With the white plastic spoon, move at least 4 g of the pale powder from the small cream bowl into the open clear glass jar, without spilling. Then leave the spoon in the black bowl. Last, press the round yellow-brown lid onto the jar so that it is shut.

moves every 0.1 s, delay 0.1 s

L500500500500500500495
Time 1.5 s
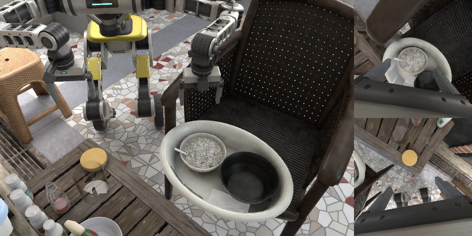C545 R416652425500600500400500493110e351608453 L519660428500600500600500508110e547615493

R497500501 L499501498500503500500
R492499503 L498502495501507499491
R483497506 L496503492501512499500
R474496509 L494504490501516499491
R468495511 L493505488501518498500
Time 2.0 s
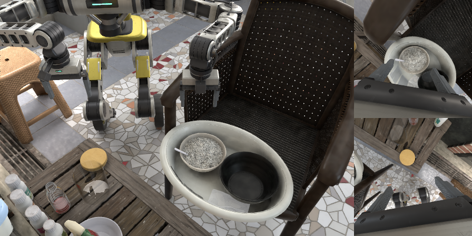C545 R412651426500600500400500493110e347608454 L518661426501600501600499498096e546615491

R466495512 L494505487501519498491
R465495513 L494505487501519498500
R465495513 L493505488501519498491
R466495512 L493505488502519498500
R466495512 L494505488502519499491
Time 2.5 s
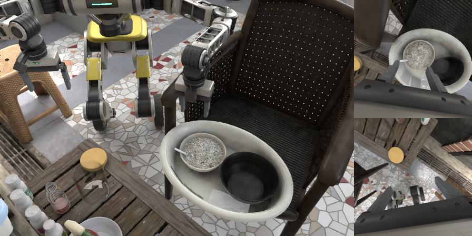C545 R393648433500600500400500493110e330608463 L514664418505600502592496461069e540616484

R466495512 L494505488501518499500
R466495512 L494506488501518498493
R466495512 L493507489501519498500
R465495512 L493508491501519498494
R466495512 L493510493501519498500e493499494
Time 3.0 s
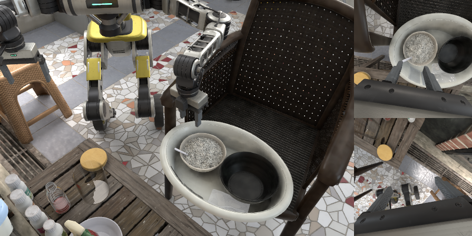C545 R375646440500600500400500493110e316608476 L510667412509600503573496431047e534617477

R467495512 L492511493501519498495
R473496510 L492512494501519499500
R481497507 L492514496501519499497
R489499504 L493515498501518498500
L491515498501519498497
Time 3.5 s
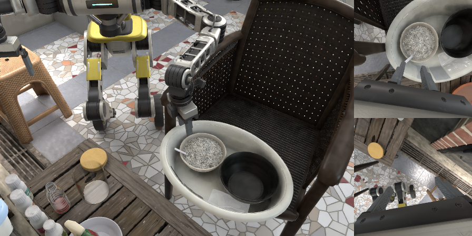C545 R361644445500600500400500493110e308609489 L507674410513599502544496410040e530618474

L491517499502519498500
L491519501502519499497
L491519502501518499500
L491519502501519498500
L490519502501519498500
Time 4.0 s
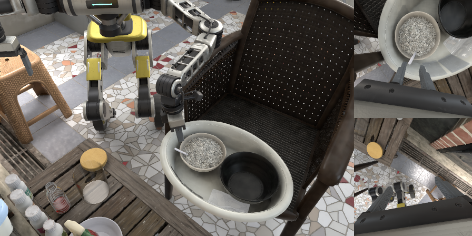C545 R360644445500600500400500493110e307609490 L502683410516599499511497401034e528622473

L491519502501519499496
L492517502501516499500
L493513501501513499500
L495508500501508499500
Le498499499
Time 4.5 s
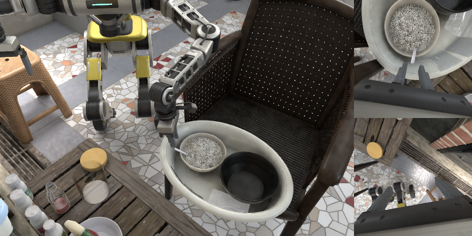C545 R360644445500600500400500493110e307609490 L497692410518598496481500402030e526626472

hold
hold
R500500500 L501501500
L501503500
L501507500500500500497
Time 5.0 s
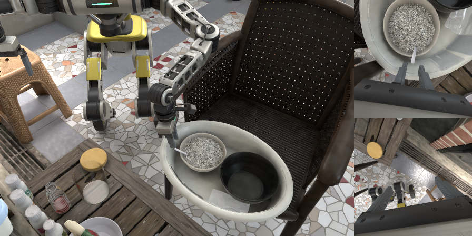C545 R360644445500600500400500493110e307609490 L497693410518598497480500402030e526625472

L502514500
L503519500500501500500
L503518500
L502515500
L502511499
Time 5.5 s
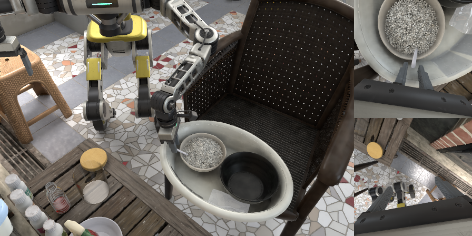C545 R360644445500600500400500493110e307609490 L498700410518598497479500402027e525629472

L501509500
L501505500
hold
hold
L500499500500500500473
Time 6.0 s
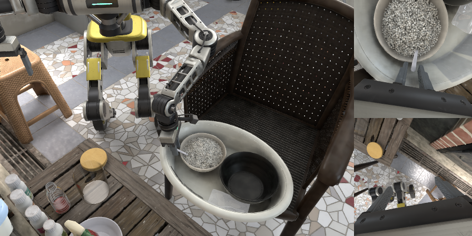C545 R360644445500600500400500493110e307609490 L499704410518598496479500402027e524631472

hold
L500500500
hold
hold
hold
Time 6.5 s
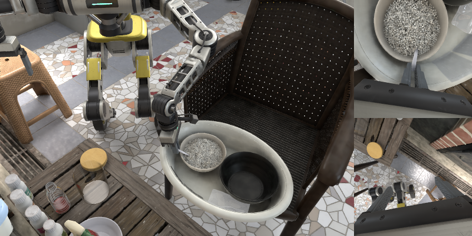C545 R360644445500600500400500493110e307609490 L499703410518598496479500402010e524630472

hold
hold
L498498500499499496500
L497496500499498492500
L497494500499498489500
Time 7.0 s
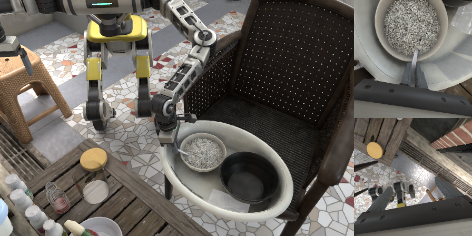C545 R360644445500600500400500493110e307609490 L499703410520598496480500402010e524630472

L498493500499498488500
L498491501499497489500
L499489501500497491500e491492493
L501488501503497493500
L501489501508498493500
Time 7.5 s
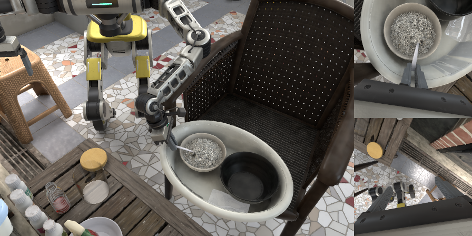C545 R360644445500600500400500493110e307609490 L498698411539592497485503401010e518628468

L501493500513499493500
L500498499517501493500
L500500500518502494500
L499499500518502494500
L500499500515501495500
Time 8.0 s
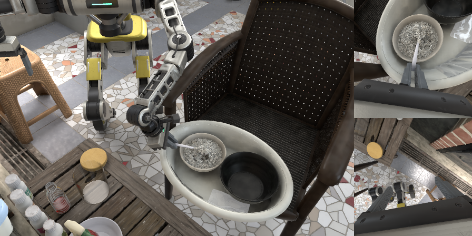C545 R360644445500600500400500493110e307609490 L498696411550584520487531406010e503628462

L500499500512501495500
L501499501507501497500
hold
hold
hold
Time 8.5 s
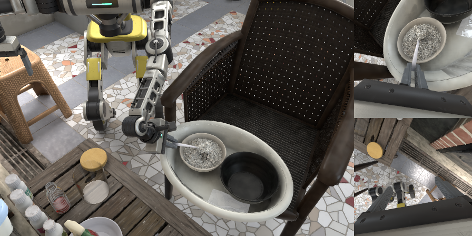C545 R360644445500600500400500493110e307609490 L498696411555577532488545412010e485631460

hold
hold
hold
hold
L498498500
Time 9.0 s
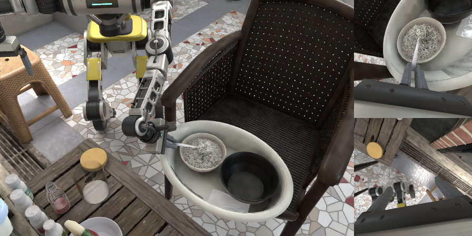C545 R360644445500600500400500493110e307609490 L498696411555577532488545412010e485631460

L496496500499501500500
L493492500497503500500
L490488501496504500500
L486482501495505501500
L483478501494506501500
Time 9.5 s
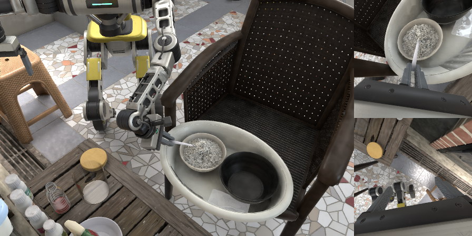C545 R360644445500600500400500493110e307609490 L495692411556579527484542411010e491629460

L480476502494507500500
L478477502494508500500e510482500
L477479502494510501500
L476481503494512501500
L474485503495514501500
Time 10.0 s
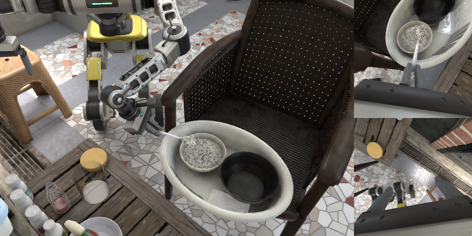C545 R360644445500600500400500493110e307608490 L483680412557582507468530410010e499620460

L473489503496516501500e498483498
L473495504497518500500e496485498
L474498504499519500500e494490498
L475502504500519500500e495498499
L476503503500519501500e494499498
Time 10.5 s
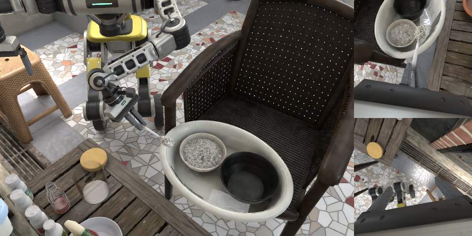C545 R360643445500600500400500493110e307609490 L469676414555582484441525423010e499614459

L477505502500519500500
L479504501500519500500
L479504500500519500500
L480504499500519501500
L481504498500519500500
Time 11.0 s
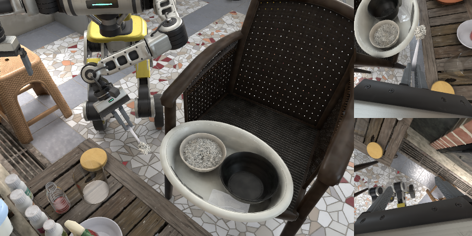C545 R360643445500600500400500493110e307609490 L457678415546582466418525448010e497613459

L482504498500519500500
L481504496500519500500
Re500499500 L482504495500519501500e501504500
L483504494500519501500
L483504492500519500500
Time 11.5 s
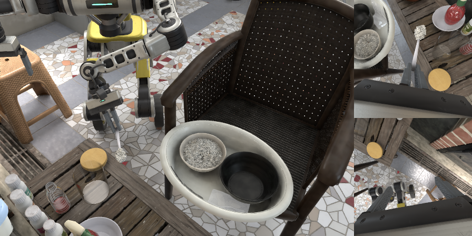C545 R360644445500600500400500493110e307609489 L447680413531582452405524480010e496613459

L483504491499519500500
L483504490499519500500
L484503490500518500500
L485503489500517500500
L488503490500514501500
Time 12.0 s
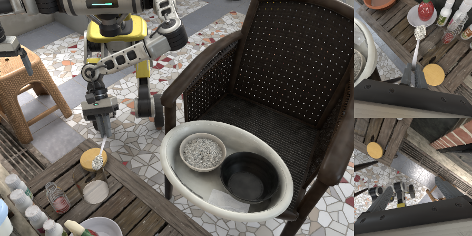C545 R360644445500600500400500493110e307609490 L438682408514582444404525513010e496614459

L491503492500511501500
L493501495500507500500
L495501497500504500500
L498500498500502500500
hold
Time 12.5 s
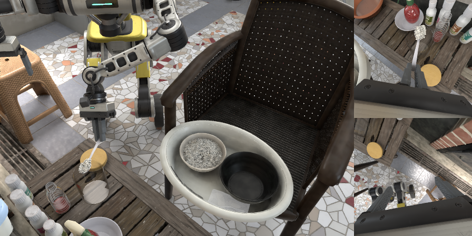C545 R360644445500600500400500493110e307609490 L434683405505582443407524528010e496615459

hold
hold
hold
L499499500503499504500
L498498500507498508500
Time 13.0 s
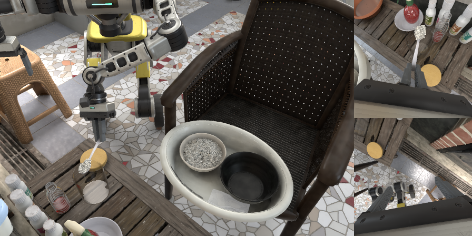C545 R360644445500600500400500493110e307609490 L434683405504582443407524528010e496615459

L499497500510497511500
L499497500511496513500
L499496500512496514500
L499496499512496515500
L499496498512496515500
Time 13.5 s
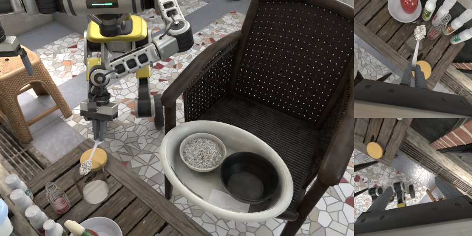C545 R360644445500600500400500493110e307609490 L434681405490590458403501525010e502616460

L499496498511496514500
L499496498511496514500
L500496498512496514500
L500496498512495513500
L499497498511494513500
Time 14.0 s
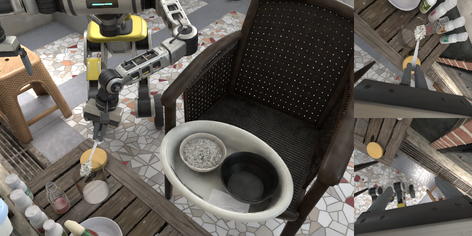C545 R360644445500600500400500493110e307609490 L433679403466591478406468512010e507621462

L499497497511493513500
L499497497512493513500
L498496497511493513500
L498497497511492513500e499508501
L499497497511492512500
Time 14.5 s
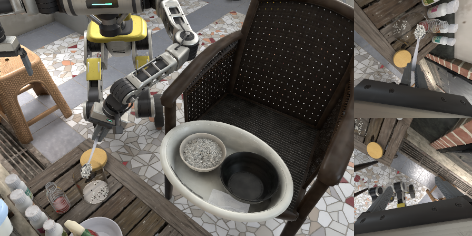C545 R360644445500600500400500493110e307609490 L433677402447584491416446492010e507627463

L499497497511492512500
L499497497510493511500
L500498497508494509500
L500499498505497505500
hold
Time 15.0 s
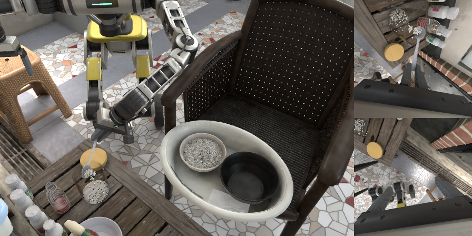C545 R360644445500600500400500493110e307609490 L432676400432573498430435471010e506631464

hold
hold
hold
hold
hold
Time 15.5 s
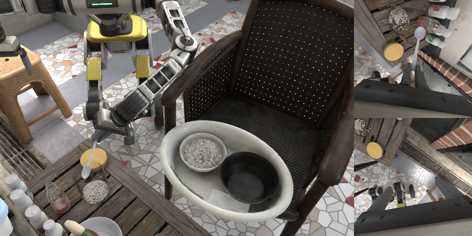C545 R360644445500600500400500493110e307609490 L432676400432573498430434471010e506631464

hold
hold
hold
L502495500499501497500
L505488501498504494500
L509480502498507489500
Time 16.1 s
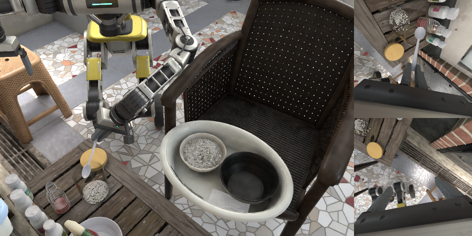C545 R360644445500600500400500493110e307609490 L433674400434575498428436472010e506630463

L513477504499507486500
L519480507502501486500e507474499
L525487511505493488500e517478503
L527493512507487491500
L527497512507485492500
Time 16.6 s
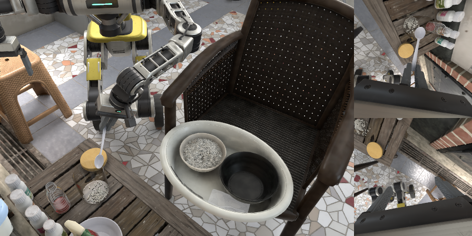C545 R360644445500600500400500493110e307609490 L442665404452588501416454470010e509619462

L527499511508484492500
L527500510508484492500
L527500508508485492500
L528501508508485492500
L529501507508484492500
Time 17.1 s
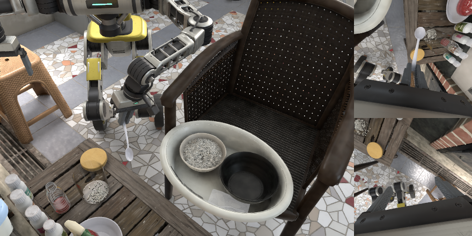C545 R360644445500600500400500493110e307609490 L457665409465594502424472441010e518615466

L529501506507484492500e510492505
L529503505508485492500e508493505
L530503504508484492500e506495504
L531504503508484492500e506494505
L531504502507484492500
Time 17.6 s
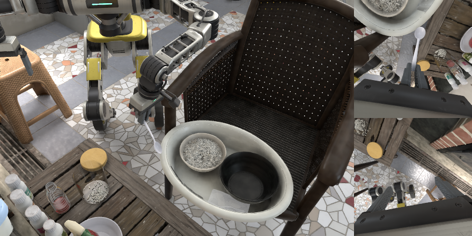C545 R360644445500600500400500493110e307609490 L473666412478597507442492419010e523611469

L532506502507485492500
L533507502508485492500
L534508501508484492500
L533511500507485492500
L528520500506487494500
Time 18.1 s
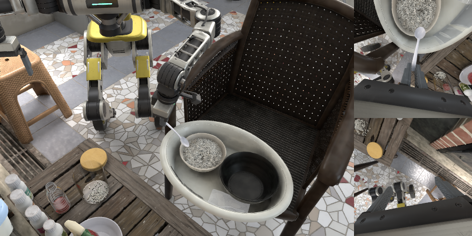C545 R360644445500600500400500493110e307609490 L488669413488598514466510407010e525611470

L521529501505491496500
L512534500503495498500
L505534500e496513498
L502532500499500498500
L503528500499500497500
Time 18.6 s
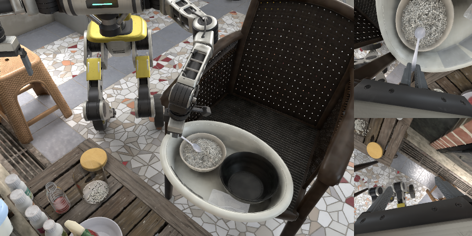C545 R360644445500600500400500493110e307609490 L498685413492598520480519404010e524617469

L505524500500500494500
L507521500500500492500
L507518499499500489500
L508517500499500487500
L506514500499500484500
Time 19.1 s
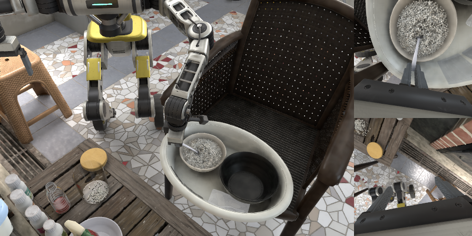C545 R360643445500600500400500493110e307609490 L501697413506598519483520403010e520622468

L506511500498499482500
L502506500495498482500
L499500500492498484500e494491496
L497494500490497487500
L496491500490497490500
